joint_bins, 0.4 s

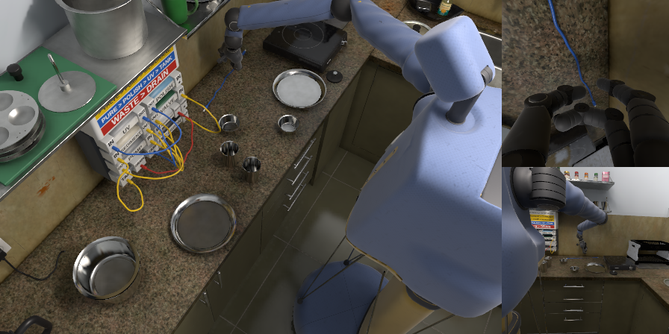R joints 80 37 -98 65 -67 -28 134, 1006 -471 93, 31 -34 -89, 89 -24 40, 0, tips 0 -10 169, 15 28 178, -15 -25 119. Torso joints 863. Base. Camera 107 768 1502, 30 -47 -83, -84 -54 0

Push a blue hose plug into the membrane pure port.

125 137 127 103 146 142 103 0 128 128 128 128 128 128 128 128 128 129 128 128 128
